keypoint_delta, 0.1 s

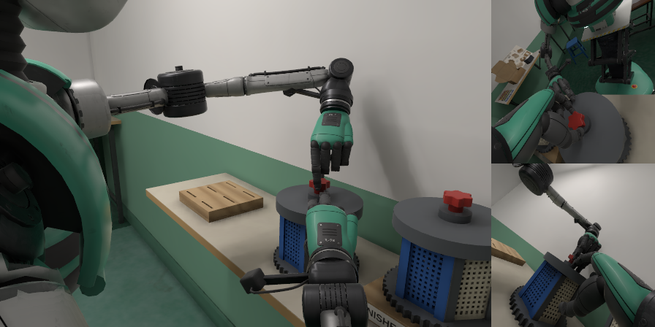R 125 294 568, 15 55 82, 9 -83 54, 70, tips 15 4 125, 24 89 125, 6 89 125, -10 40 66, -21 39 59. L 145 228 668, -2 100 0, 31 0 95, 19, tips 17 -24 124, 15 -70 125, 6 -45 63, -10 -43 56, -22 -42 51. Base. Camera 413, 0 28 96, 100 1 0

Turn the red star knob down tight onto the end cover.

R502506502500492502499520489t500500500i499486500m500492500r500500500l500500500 L501499501499501495501501504t500501500i500499500m500500500r500500500l500500500 B500500500
